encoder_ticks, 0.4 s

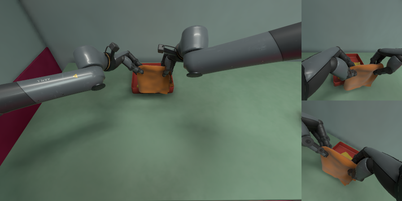R joints 112 62 -117 115 65 -36 94, 617 -59 161, -2 23 -97, 100 5 -1, 1, tips 17 40 122, 24 57 124, 6 58 124, -13 52 121. L joints 59 68 -65 116 51 -29 97, 624 43 177, 3 -75 -66, -100 -3 -1, 0, tips 17 -34 125, 24 -51 125, 6 -50 126, -13 -48 121. Torso joints 584. Base. Head 0 49. Camera 129 0 536, 66 0 -75, 0 -100 0
3326,2755,721,3354,2785,1634,3120,1,17,40,122,24,57,124,6,58,124,-13,52,121,2714,2823,1309,3362,2634,1720,3153,0,17,-34,125,24,-51,125,6,-50,126,-13,-48,121,584,0,0,2048,2047,2602

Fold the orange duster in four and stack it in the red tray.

3309,2771,720,3390,2730,1625,3162,0,18,51,118,23,49,121,6,53,122,-13,52,121,2674,2832,1321,3393,2583,1720,3183,0,19,-57,117,23,-37,120,6,-43,122,-13,-48,121,584,0,0,2048,2047,2602
